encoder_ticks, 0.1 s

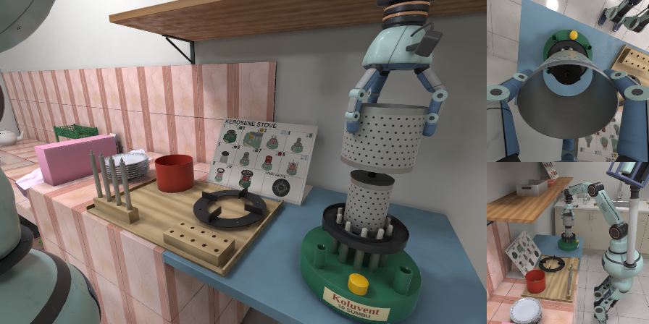R joints 42 32 72 5 71 -123, 430 -386 346, 1 0 -100, 20 98 0, 113, tips 0 -65 147, 56 32 147, -54 32 147. Torso joints 288. Base. Camera -50 -365 406, 83 45 -32, 48 -88 1
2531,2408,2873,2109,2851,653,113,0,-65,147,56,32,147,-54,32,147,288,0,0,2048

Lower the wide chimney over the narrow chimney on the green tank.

2531,2408,2882,2110,2841,653,98,0,-44,148,26,15,145,-25,16,144,288,0,0,2048
